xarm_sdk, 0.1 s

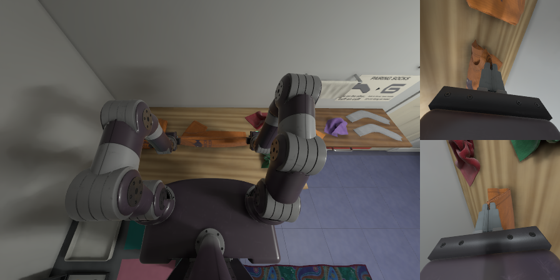R 427 -234 948, 63 -9 -77, -77 -3 -64, 4. L 423 211 946, 63 3 -77, 77 0 63, 3. Base. Head 0 60. Camera 9 16 1650, 50 -1 -87, 0 -100 1
right.set_servo_cartesian([427.1, -233.9, 948.1, -140.4, -4.9, -91.8])
right.set_gripper_position(36)
left.set_servo_cartesian([423.0, 211.5, 945.5, 140.6, -1.3, 91.1])
left.set_gripper_position(31)
base.move(0.0, 0.0, 0.0)
head.move(0.0, 60.1)

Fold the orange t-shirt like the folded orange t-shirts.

right.set_servo_cartesian([408.3, -234.4, 926.4, -143.0, -5.0, -91.6])
right.set_gripper_position(0)
left.set_servo_cartesian([403.1, 211.3, 924.2, 143.1, -1.2, 91.0])
left.set_gripper_position(0)
